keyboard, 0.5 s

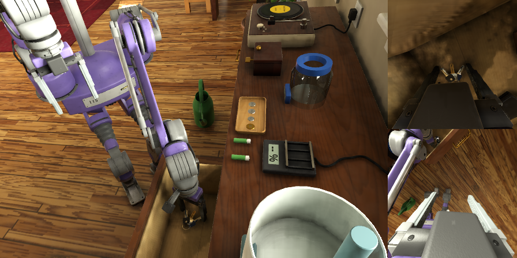R -338 376 526, 0 100 0, -83 0 -55, 80. L -97 781 429, 0 100 -1, 87 -1 -50, 68. Camera 1314, -8 69 72, 99 12 0

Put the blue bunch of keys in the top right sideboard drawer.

L> r16 z8
